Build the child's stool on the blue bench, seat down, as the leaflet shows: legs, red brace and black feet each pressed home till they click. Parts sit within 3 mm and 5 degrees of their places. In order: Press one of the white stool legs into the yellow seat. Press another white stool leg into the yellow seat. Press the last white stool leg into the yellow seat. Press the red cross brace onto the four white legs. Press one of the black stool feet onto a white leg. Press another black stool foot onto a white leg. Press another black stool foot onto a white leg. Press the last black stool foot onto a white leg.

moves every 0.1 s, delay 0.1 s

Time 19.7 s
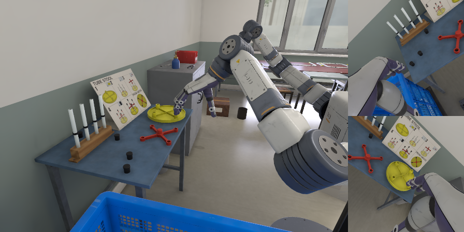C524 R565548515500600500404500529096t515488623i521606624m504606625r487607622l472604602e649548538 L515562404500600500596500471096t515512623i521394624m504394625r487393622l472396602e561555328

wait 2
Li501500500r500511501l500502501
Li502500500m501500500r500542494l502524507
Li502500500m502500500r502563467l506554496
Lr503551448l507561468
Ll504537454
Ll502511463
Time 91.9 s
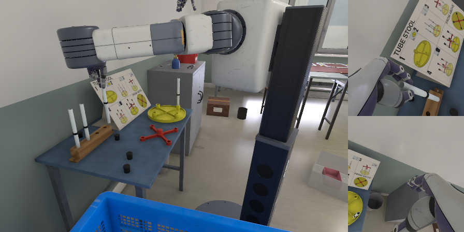C524 R514473578500600500422500563096t515488623i521606624m504606625r487607622l472604602e600474567 L416561488499600500551500414007t516463624i524441625m506442626r490457556l478458551e440510385

L535500550500504501500e496502543
L534502550501504501500e498503545
L534503551501505500500e500502547
L534503551501505500500
L533502550500505501500
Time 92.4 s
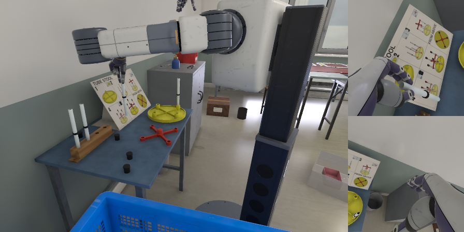C524 R514473578500600500422500563096t515488623i521606624m504606625r487607622l472604602e600474567 L433562513498600501545501411007t516463624i524441625m506443626r490457556l478458551e439511408

L533503551500505501500
L533503551501505501500
L533503550501505501500e515500548
L533503550501505501500
L533503551501505501500
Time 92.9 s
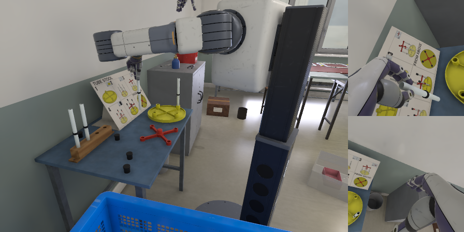C524 R514473577500600500422500563096t515488623i521606624m504606625r487607622l472604602e600474567 L449564539497600501537502407007t516463624i524441625m506443626r490457556l478458551e446513433

L533503551501504501500
L533503551500503501500
L533504550500503501500e535499548
L530505545
L525504538501501501500
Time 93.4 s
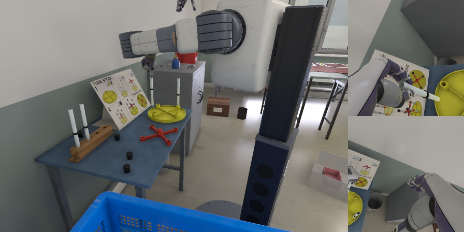C524 R514473578500600500422500563096t515488623i521606624m504606625r487607622l472604602e600474567 L465566563496600501531502405007t516463624i524441625m506442626r490457556l478458551e462514457

L518503528
L512502518
L505502508
L502501503
hold
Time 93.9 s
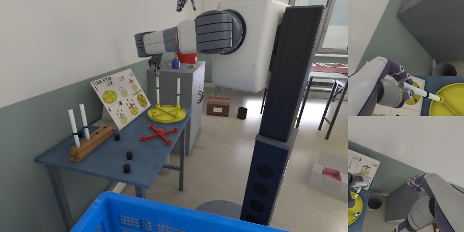C524 R514473578500600500422500563096t515488623i521606624m504606625r487607622l472604602e600474567 L470567572496600502531503405007t516463624i524441625m506442626r490457556l478458551e470514465

hold
hold
L500500501
L499502502
L499505502
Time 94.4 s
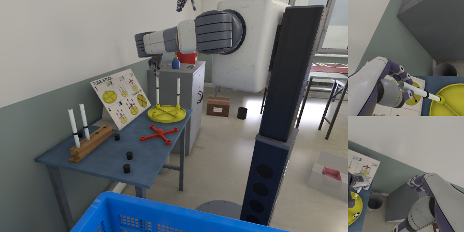C524 R514473578500600500422500563096t515488623i521606624m504606625r487607622l472604602e600474567 L470568572496600502531503405007t516463624i524441625m506442626r490457556l478458551e471515465

L499506501
L500506500
L500506500
L500506500
L500506500
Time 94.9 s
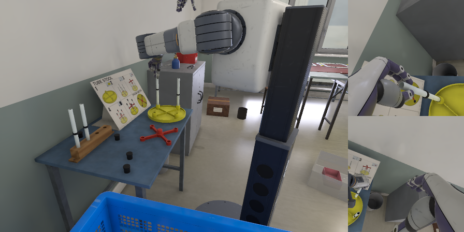C524 R514473578500600500422500563096t515488623i521606624m504606625r487607622l472604602e600474567 L470571572496600502531503405007t516463624i524441625m506442626r490457556l478458551e472516466

L500506500
L500506500
L500506499
L501506499
L500506500
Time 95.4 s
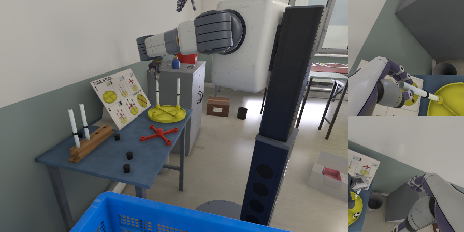C524 R514473578500600500422500563096t515488623i521606624m504606625r487607622l472604602e600474567 L470574572496600502531503405007t516463624i524441625m506442626r490457556l478458551e472518466

L500506500
L500506500
L501507500
L500506500
L500506500
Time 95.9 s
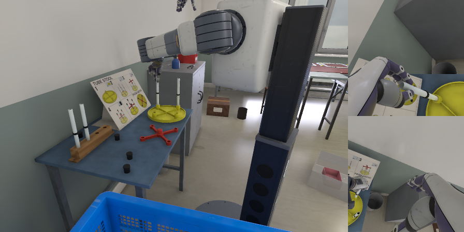C524 R514473578500600500422500563096t515488623i521606624m504606625r487607622l472604602e600474567 L470577572496600502531503405007t516463624i524441625m506442626r490457556l478458551e473520466

L500506500
L501506500
L500508500
L500510500
L499512500
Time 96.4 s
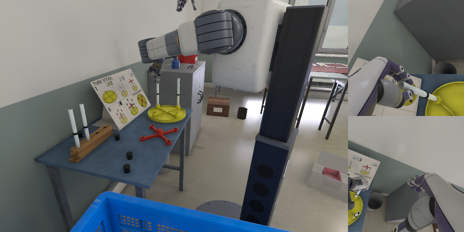C524 R515473577500600500422500563096t515488623i521606624m504606625r487607622l472604602e600474567 L470578572495600503531504405006t516463624i524441625m506443626r490457556l478458551e474521466

L499515499
L499516499
L499501501499500500500t502478491i498509497m499511495
L499501501
hold
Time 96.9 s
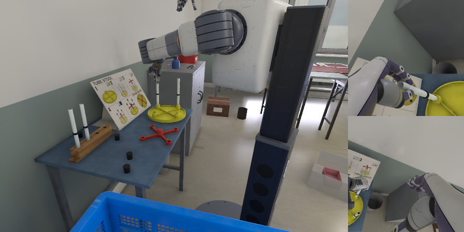C524 R515473577500600500422500563096t515488623i521606624m504606625r487607622l472604602e600474567 L470578573495600503531504405006t515464624i523441625m506443625r490457556l478458551e474521466

hold
hold
hold
L500501499499500499500t502484494i499508497m500509496
L500500499t500494498i500503499m500503499
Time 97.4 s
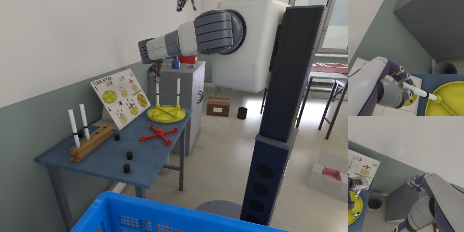C524 R514473577500600500422500563096t515488623i521606624m504606625r487607622l472604602e600474567 L470578573495600502531504405006t515463624i523441625m506443626r490457556l478458551e473521466

L500498499t500501500i500499500m500499500
L501495500t500503500i499497500m500497500
L501488500t500505500i499495500m500495500
L500481499t500514500i500488500m500487499r500502504l500501503
L495474493500499500500t500511500m500487499r500501503
